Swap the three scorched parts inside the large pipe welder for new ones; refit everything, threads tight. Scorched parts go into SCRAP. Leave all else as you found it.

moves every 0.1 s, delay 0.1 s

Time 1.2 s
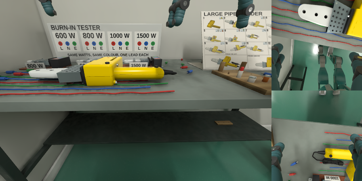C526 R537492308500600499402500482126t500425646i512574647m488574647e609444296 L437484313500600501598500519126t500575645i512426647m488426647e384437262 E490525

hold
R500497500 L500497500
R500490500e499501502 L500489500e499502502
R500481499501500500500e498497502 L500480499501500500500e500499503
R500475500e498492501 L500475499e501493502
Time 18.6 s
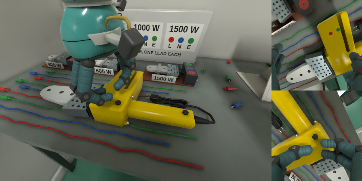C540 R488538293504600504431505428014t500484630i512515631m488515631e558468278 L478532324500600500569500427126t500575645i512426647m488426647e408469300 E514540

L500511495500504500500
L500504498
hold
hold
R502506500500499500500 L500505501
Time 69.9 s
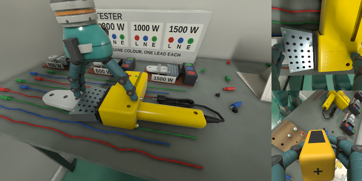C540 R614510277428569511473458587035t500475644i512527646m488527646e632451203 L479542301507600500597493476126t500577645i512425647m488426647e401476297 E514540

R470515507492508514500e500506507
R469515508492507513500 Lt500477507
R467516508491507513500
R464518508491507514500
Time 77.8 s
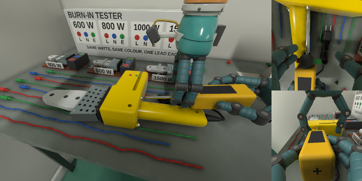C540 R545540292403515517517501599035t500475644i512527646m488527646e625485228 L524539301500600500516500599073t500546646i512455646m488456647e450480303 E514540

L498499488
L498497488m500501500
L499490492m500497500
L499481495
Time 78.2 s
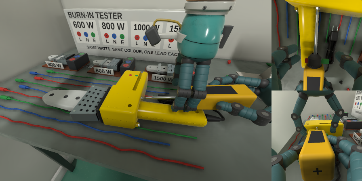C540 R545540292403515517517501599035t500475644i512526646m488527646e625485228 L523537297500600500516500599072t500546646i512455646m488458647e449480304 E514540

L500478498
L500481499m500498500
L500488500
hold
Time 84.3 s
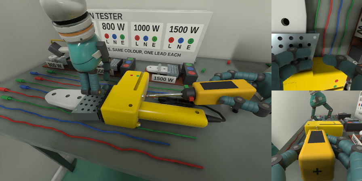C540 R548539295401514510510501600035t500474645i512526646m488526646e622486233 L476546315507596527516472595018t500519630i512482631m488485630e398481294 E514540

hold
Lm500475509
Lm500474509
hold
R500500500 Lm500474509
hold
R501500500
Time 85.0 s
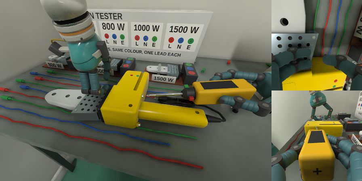C540 R548539295401514510510501600035t500474645i512526646m488526646e622486233 L476546315507596527516472595019t500519630i512482631m488484631e398480294 E514540

hold
Lm500474509
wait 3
R501500501
hold
hold
R500500501
Lm500474509
hold
hold
R500501500
hold
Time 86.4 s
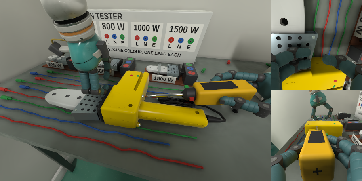C540 R548540295402514510510501600035t500474645i512526646m488526646e622486233 L476546315507596527516472595019t500519630i512482631m488483631e398480294 E514540

hold
hold
R499500501 Lm500473509
R497500501
R496500501
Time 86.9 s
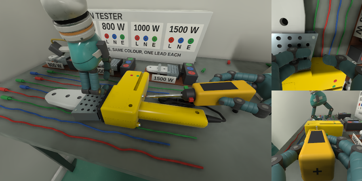C540 R547540295402514510510501600035t500474645i512526646m488526646e622487233 L476546315507596527516472595020t500519630i512482631m488483631e398480294 E514540

R497500501
R497501501
R497501501
hold
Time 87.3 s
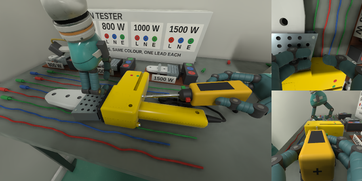C540 R545540295402514510510501600035t500474645i512526646m488526646e622487233 L476546315507596527516472595020t500519630i512482631m488483631e398480294 E514540

hold
R499500501
R497500502
R495500502
R494501501
R492501501
R491501501
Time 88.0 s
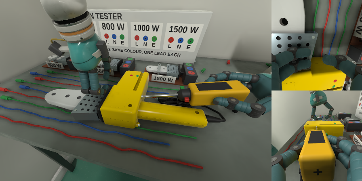C540 R545540295402515510510501599035t500474645i512526646m488526646e621487233 L476546315507596527516472595020t500519630i512482631m488481631e398480294 E514540

Lm500476508
Lm500478509
Lm500481509
R492500503 Lm500482510
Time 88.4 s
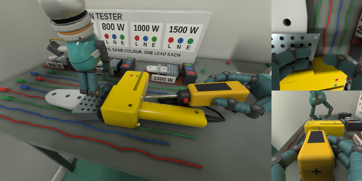C540 R546541294402515511511501599035t500474645i512526646m488526646e623487232 L477546313507596527517472595022t500519630i512482631m488478630e399481294 E514540

Lm500483510
Lm500484510
L502516499m500485510
Lm500486510
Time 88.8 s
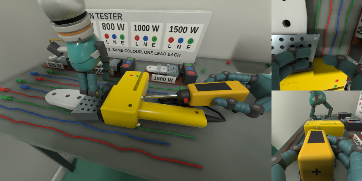C540 R546541294402515510510501599035t500474645i512526646m488526646e623487232 L477546313507596527517472595022t500519630i512482631m488479630e399480293 E514540

Lm500486510
Lm500487510
Ri500465483m500466485 Lm500487510
Lm500487510
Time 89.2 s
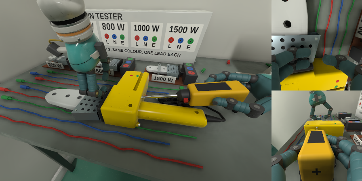C540 R547541294402515510510501599035t500474645i512526646m488526646e623487232 L477546313506596527518472594021t500519630i512482631m488481630e399481293 E514540

Rt500541477i500468487m500466486 Lm500487510
Lm500487510
Lm500487510
Lm500487510
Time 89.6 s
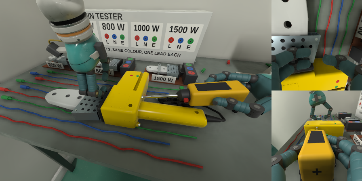C540 R547541294402515510511501599035t500474644i512526646m488526646e623487232 L476546313506596527518472594020t500519630i512482631m488482630e399480293 E514540

hold
hold
hold
hold
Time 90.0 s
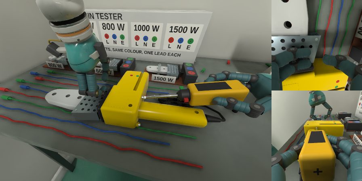C540 R547541294402515511511501599035t500475644i512526646m488526646e623487232 L476546313506596527518472594020t500519630i512482631m488483631e399480293 E514540

hold
R491500501
hold
Lm500484509
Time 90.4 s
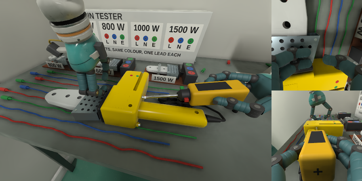C540 R547541294402515511511501599035t500475644i512527646m488526646e623487232 L476546313506596527518472594019t500519630i512482631m488484632e399480293 E514540

Lm500484508
Lm500483508
hold
hold
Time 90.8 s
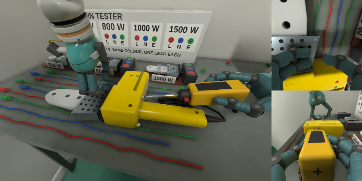C540 R547541294402515511511501599035t500475644i512527646m488526646e623487232 L476546313506596527518472594019t500519630i512482631m488484632e399480293 E514540

hold
Lm500483507
hold
Lm500482507
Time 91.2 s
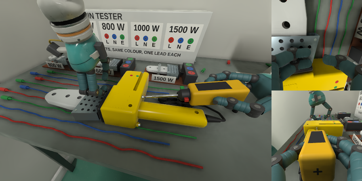C540 R547541294402515511511501599035t500475644i512527646m488526646e623487232 L476546313506596527518472594019t500519630i512482631m488484631e399480293 E514540

hold
hold
hold
hold
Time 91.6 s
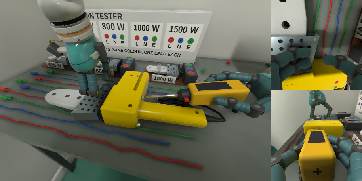C540 R545540296402515511511501599035t500475644i512527646m488526646e622487233 L475546315506596527517472594019t500519630i512482631m488483631e397480294 E514540

hold
Lm500482508
hold
R493500501 L504512498
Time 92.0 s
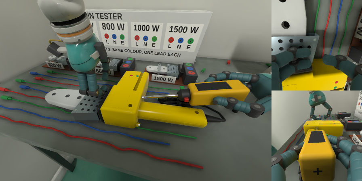C540 R545540296402515511511501599035t500475644i512527646m488526646e622487233 L475546315506596527517472594019t500519630i512482631m488483631e397480294 E514540

R496500501 L503509498
R499499501 L502506498
R502499500 L501503498m500483507
R506499500 L500500497
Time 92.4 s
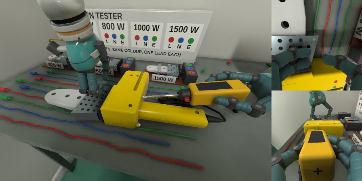C540 R546540296402515510510501599035t500475644i512527646m488527646e622487233 L475545315506596528517472594021t500519630i512482631m488480633e398480294 E514540

R510499499 L501497498m500489503
R512498499 L500492499m500495501
R511499498 L499490499t500507500i500493500m500498497
R507500498 L497493498500503501500t500515502i500485502m500493496
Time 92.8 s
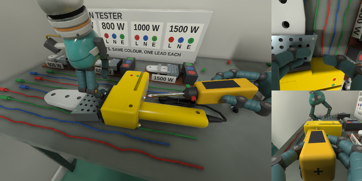C540 R550539295402514510510500600035t500475644i512527646m488527646e623485232 L475542314505596529516470594029t500520630i512481631m488467637e398478294 E514540

L494497496499507503500t500518508i500477513m500489507
L491499493498511504500t500523514i500473515m500483511
L488500491498514504500t500526513i500473512m500480510e490489496
L486499491497516505500t500529508i500473505m500477505
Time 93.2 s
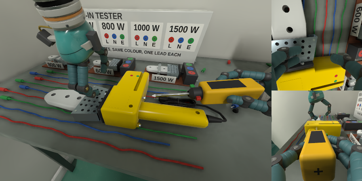C540 R551539295401514510510501600035t500475644i512527646m488527646e623486232 L471541311505596527532473591078t500546643i512451646m488450645e394475293 E514540

R500501500 L487499491497517505500t500526504i500475501m500477501
L488499493497517505500t500520500i500483500m500483500
L488499495497517504500
L489498498497517504500i500498500
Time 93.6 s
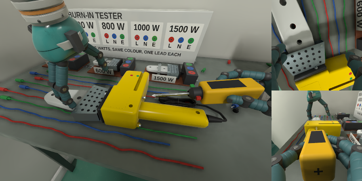C540 R551539295402514510510501600035t500475644i512527646m488527646e623485232 L466539308504597522554479582126t500572646i512427647m488427646e390470291 E514540

L489498499497517504500
L490498500497517504500
L491498500497517504500
L491499500497517503500
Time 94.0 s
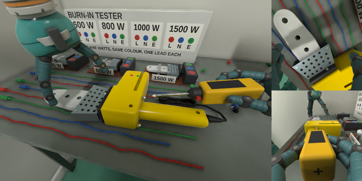C540 R551539295402514510510501600035t500475644i512527646m488527646e623485232 L461538308503599516577487563126t500575646i512426647m488426646e387467289 E514540

L492499501497517503500
L492498502497517503500
L493498502497517503500
L494499502497517502500
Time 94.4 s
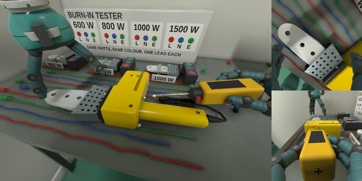C540 R551539295402514510510501600035t500475644i512527646m488527646e623486232 L458537309502599511591494541126t500575646i512426647m488426646e385464287 E514540

L495499503497517502500e499493499
L495500502497517502500
L495501501497517502500
L496502500497518502500
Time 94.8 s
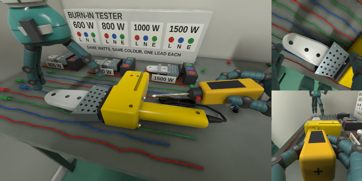C540 R551539295402514510510501600035t500475644i512527646m488527646e623486232 L456537309501600507598497520126t500575646i512426647m488426646e385463287 E514540

L497502499497517501500
L497503498497517501500
L498504498497516501500
L499504499498512501500
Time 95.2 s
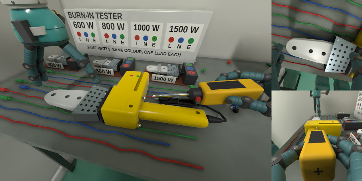C540 R551539295401514510510501600035t500475644i512527646m488527646e623486232 L454538309500600502600500493126t500575646i512426647m488426646e385463287 E514540

L499503500499508500500
L499501500499504500500
hold
hold
